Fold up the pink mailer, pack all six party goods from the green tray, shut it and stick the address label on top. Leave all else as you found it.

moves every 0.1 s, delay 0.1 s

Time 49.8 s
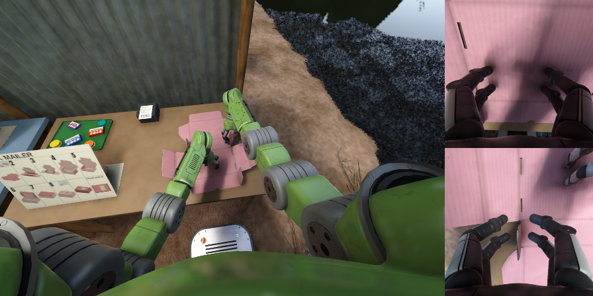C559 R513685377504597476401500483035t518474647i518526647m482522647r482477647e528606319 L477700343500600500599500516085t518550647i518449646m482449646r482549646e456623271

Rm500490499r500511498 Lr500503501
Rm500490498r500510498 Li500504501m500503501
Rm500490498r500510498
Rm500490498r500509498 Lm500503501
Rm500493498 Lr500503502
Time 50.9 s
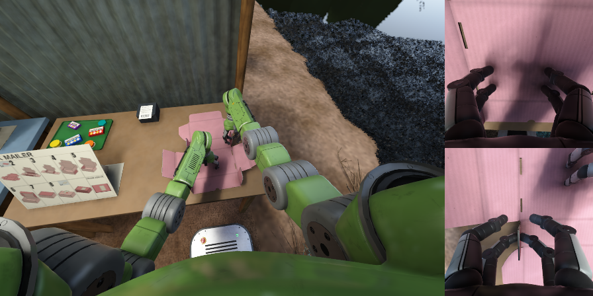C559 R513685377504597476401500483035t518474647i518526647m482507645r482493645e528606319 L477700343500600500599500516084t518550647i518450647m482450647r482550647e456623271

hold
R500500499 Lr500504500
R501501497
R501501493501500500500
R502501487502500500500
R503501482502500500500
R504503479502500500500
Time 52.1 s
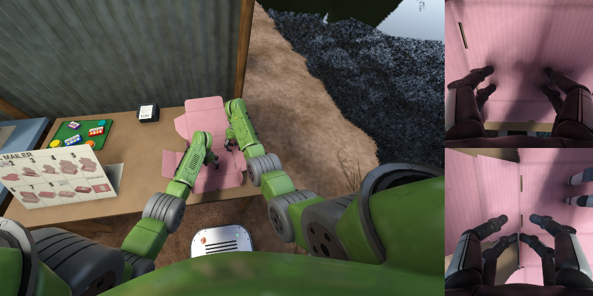C559 R516686365503599483401500483035t518474647i518526647m482506644r482493644e532621301 L477700343500600500599500516084t518550647i518450647m482450647r482550647e456623271

R503519482501500500500
R503520486501500500500
R502520489502500500500 Lm500504500
R502518492
R501516495501500500500
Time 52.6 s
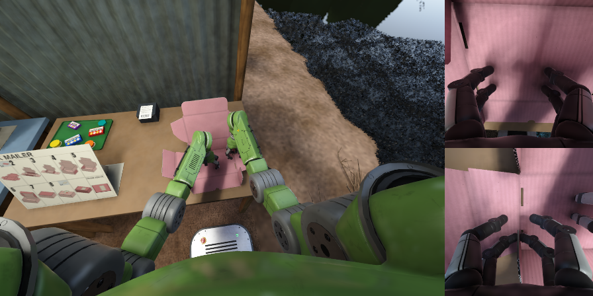C559 R517694358502599488401500483035t518474647i518526647m482506644r482493644e535628291 L477700343500600500599500516084t518550647i518450647m482450647r482550646e456623271

R501512497
hold
R500504500
Rm500493498r500509497
Rm500490497r500511496 Lm500503501
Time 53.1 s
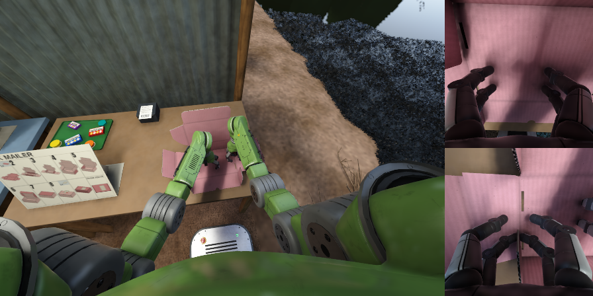C559 R517698356502599490401500483035t518474647i518526647m482506644r482493644e535630289 L477700344500600500599500516084t518550647i518450647m482450646r482550646e456623271

Lr500502501
Rm500489496r500512495 L499499498t500494500i500507500m500507500r500494500
Rm500488494r500513494 L499482498t500488500i500512500m500512500r500488500
Rm500487493 L496466494501500500500i500511500m500511500
Rm500495497r500507497 L491459484503500500500t500493500i500512500m500512500r500488500
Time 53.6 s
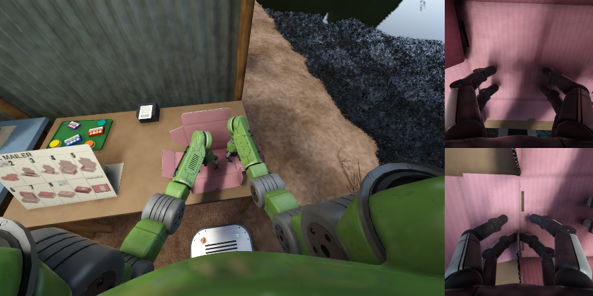C559 R517698355502599489401500483035t518474647i518526647m482506645r482492645e535630287 L476697342500600500599500516071t518544647i518456647m482457647r482545647e455622269

Rm500492496r500511495 L484464471504500501500t500493500i500512500m500512500r500488500
Rm500488495r500513494 L479470464505500501500t500489500i500511500m500511500r500488500
Rr500513493 L477474462505500501500t500490500i500506500m500505500r500495500
Rm500488494 L476476462505500501500t500495500i500504500m500504500r500495500
Rm500487493 L477486462504499502500t500497499i500506499m500506499r500495499
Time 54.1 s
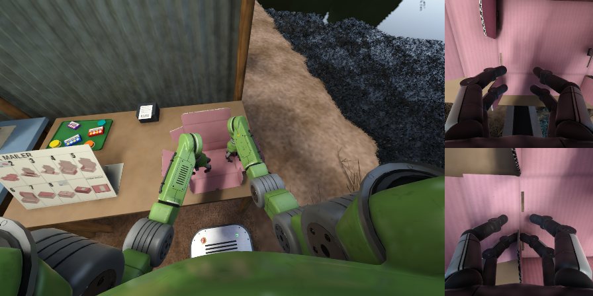C559 R517698355502599489401500483035t518474647i518526647m482507644r482493644e535630288 L468680329500600508599499516040t518529647i518472647m482472647r482529647e449620249

L478501463503500502500t500492498i500514497m500514497r500486497
L484508472t500499500i500499500m500499500r500499500
L492506486500500501500i500496501m500496501r500503501
Li500493501
hold
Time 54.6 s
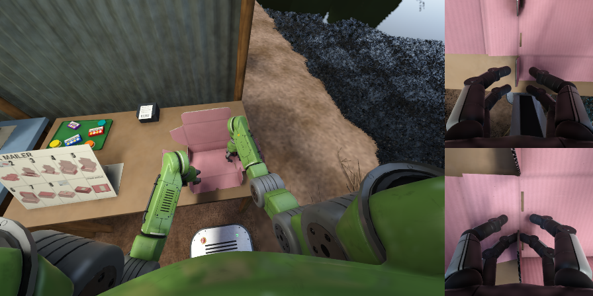C559 R517698356502599490401500483035t518474647i518526647m482507644r482493644e535630288 L459678315498599514599500516032t518525646i518477646m482477646r482523646e445619231

L501500499500500500500
Lm500499500
L500502499
L498510500
L497517500
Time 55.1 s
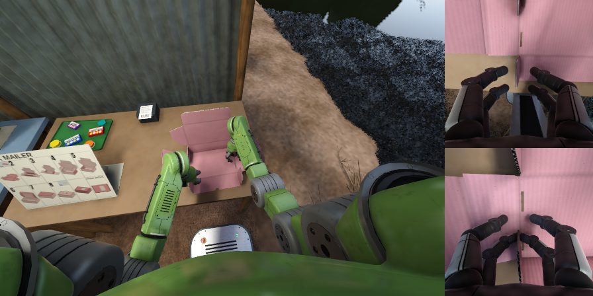C559 R517698356502599490401500483035t518475647i518526647m482507644r482493644e535630288 L459679315498599514599500516036t518526646i518474646m482474647r482526647e445619231

L497519500
L499516499
L500511499
L501507499
hold
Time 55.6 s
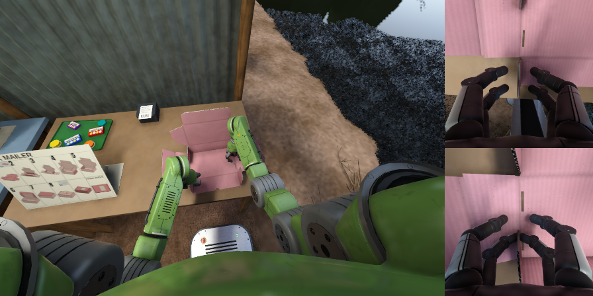C559 R517698355502599489401500483035t518475647i518526647m482507644r482493644e535630288 L458687315498599513599500517036t518526646i518474646m482474647r482526647e445622231

hold
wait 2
Lt500497500i500503500m500504500r500497500
Lt500495500i500505500m500505500r500495500
Lm500505500r500495500
Lt500495500i500505500m500505500r500495500
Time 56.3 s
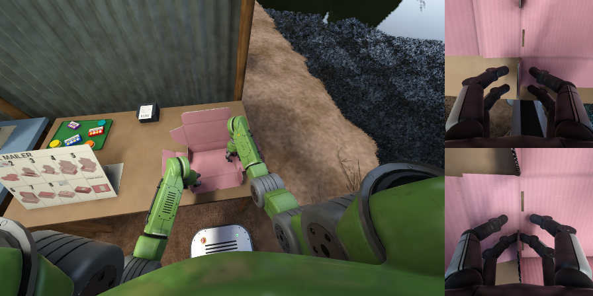C559 R517698356502599489401500483035t518475647i518526647m482507644r482493644e535630288 L458688315498599514599500517031t518523646i518476646m482477647r482524647e445622231

Lt500495500i500505500m500505500r500495500
L500500500i500505500m500505500r500495500
Lt500496500i500505500m500505500r500495500
Lt500496500i500505500m500505500r500495500
Lt500496500i500505500m500505500r500495500
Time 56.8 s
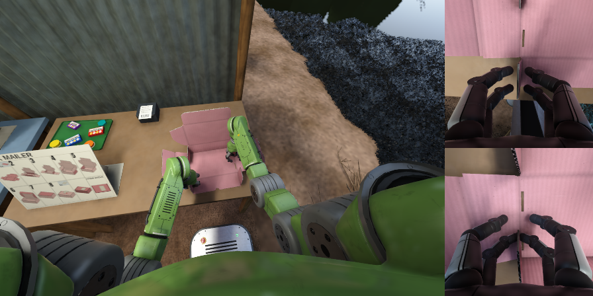C559 R517698356502599489401500483035t518475647i518526647m482507644r482493644e535630288 L458688315498599514599500517017t518516646i518483647m482484647r482516647e445622231

Lt500496500i500505500m500505500r500495500
Lt500496500i500505500m500506500r500495500
Lt500496500i500505500m500506500r500495500
Lt500496500i500505500m500506500r500495500
Lt500496500i500505500m500502500r500497500
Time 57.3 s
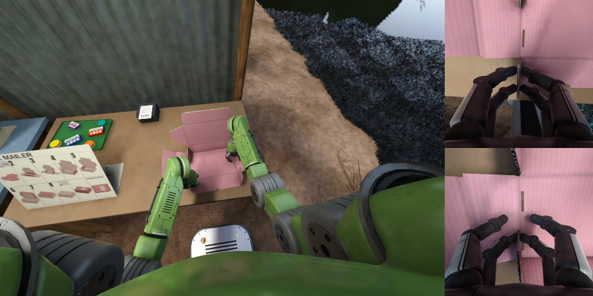C559 R517698356502599489401500483035t518475647i518526647m482507644r482493644e535630288 L458688315498599514599500517003t518510646i518491647m482491647r482509647e445622231

Lt500499500i500502499m500503499r500498499
L500499501497500500500t500490495i500516492m500517491r500483491
L499499504493500499500t500481489i500528482m500530481r500471482
L498497509488500498500t500476485i500534476m500536475r500464475
L498496512484500497500i500533477r500465477
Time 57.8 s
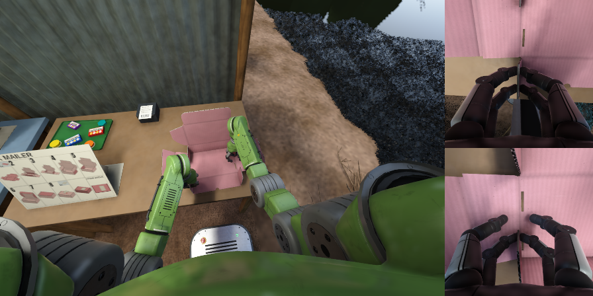C559 R517698356502599490401500483035t518475647i518526647m482507644r482493644e535630288 L458688316498600509599500517000t518507646i518493646m482494646r482507646e446622234

L498496513481500496500i500533478
L498497514480500496500t500478487
L498498514480500497500r500467478
L498500514481500497500
L497502514481500497500
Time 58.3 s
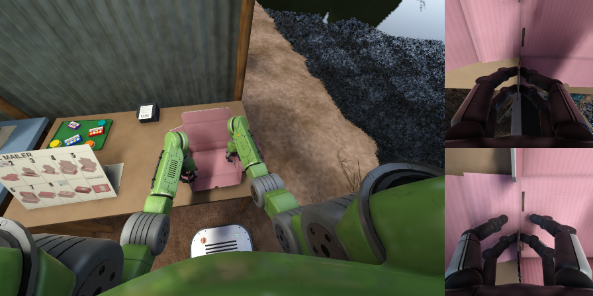C559 R517698356502599490401500483035t518475647i518526647m482507644r482493644e535630288 L457686322504597477599500516000t518506645i518494645m482494646r482506646e448617260

L497503512482500497500
L498503507489499498500
L499502502
L500502499499500500500
hold
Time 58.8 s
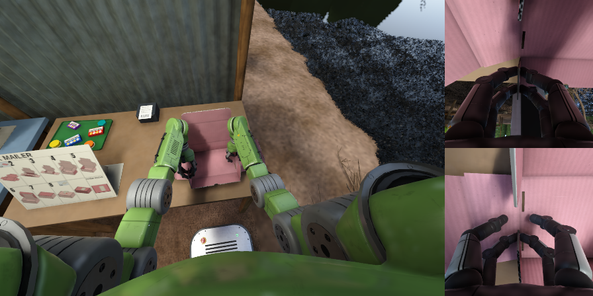C559 R517698355502599489401500483035t518475647i518526647m482507644r482493644e535630287 L456686326508589455599500517000t518506645i518494645m482494646r482506646e448611279

hold
hold
Lt500495498i500505497m500509495r500494496
Lt500492496m500494499r500506499
Lt501489495i500506496r500506499
Lt501486494i500510495m500494499r500506499
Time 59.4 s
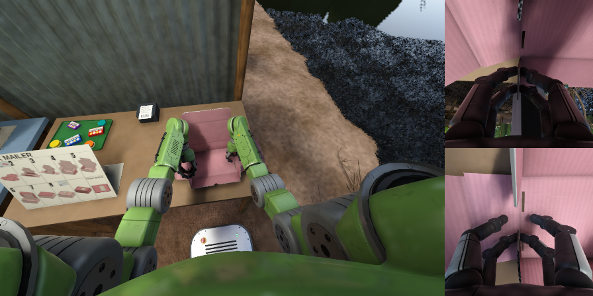C559 R517698355502599489401500483035t518475647i518526647m482507644r482493644e535630288 L456686326508589455599500516000t518507645i518492646m482492646r482508645e448611279

Lt501485493i500513494m500494499r500508500
Lt501485493i500513494m500494499r500510501
Lt500487494m500490501r500511502
hold
hold
